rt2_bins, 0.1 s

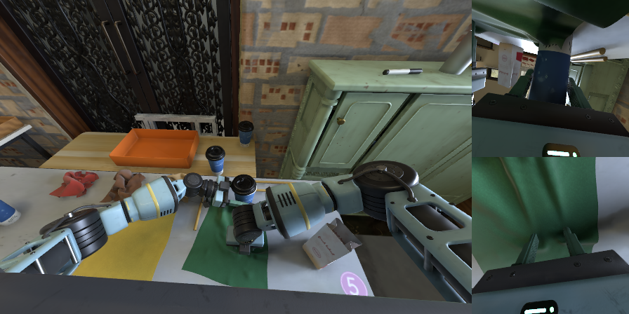R 331 -14 13, 1 0 -100, -1 -100 0, 50. L 494 -12 76, 3 -94 -33, 100 3 0, 65. Base. Head 3 45. Camera 160 5 629, 71 4 -71, 5 -100 0

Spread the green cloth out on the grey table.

0 131 127 138 128 128 128 138 128 128 130 128 128 128 119 128 128 128 128 128
